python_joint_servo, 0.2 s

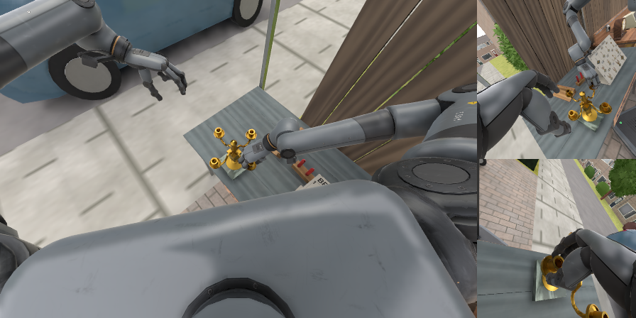R joints 48 74 -93 130 68 -24 -30, 352 -117 206, 5 1 -100, -4 100 1, 34, tips 17 22 123, 26 72 125, 6 72 125, -13 40 66. L joints 74 63 -69 85 141 -72 -59, 553 128 447, -25 -19 -95, 0 98 -20, 67, tips 17 -5 124, 27 -88 125, 6 -88 125, -13 -41 67. Torso joints 842. Base. Head -11 66. Camera 108 -11 834, 40 -8 -91, -19 -98 0
right.servo_j([0.844, 1.296, -1.626, 2.263, 1.194, -0.414, -0.522])
right.gripper.move(0.034)
right.move_thumb(0.017, 0.022, 0.123)
right.move_index(0.026, 0.072, 0.125)
right.move_middle(0.006, 0.072, 0.125)
right.move_ring(-0.013, 0.040, 0.066)
left.servo_j([1.291, 1.100, -1.209, 1.482, 2.454, -1.258, -1.027])
left.gripper.move(0.067)
left.move_thumb(0.017, -0.005, 0.124)
left.move_index(0.027, -0.088, 0.125)
left.move_middle(0.006, -0.088, 0.125)
left.move_ring(-0.013, -0.041, 0.067)
torso.move(0.842)
base.move(0.000, 0.000, 0.000)
head.move(-0.193, 1.152)

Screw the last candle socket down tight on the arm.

right.servo_j([1.011, 1.211, -1.651, 2.171, 1.689, -0.601, -1.118])
right.move_thumb(0.017, 0.021, 0.123)
right.move_index(0.026, 0.072, 0.124)
right.move_ring(-0.013, 0.041, 0.066)
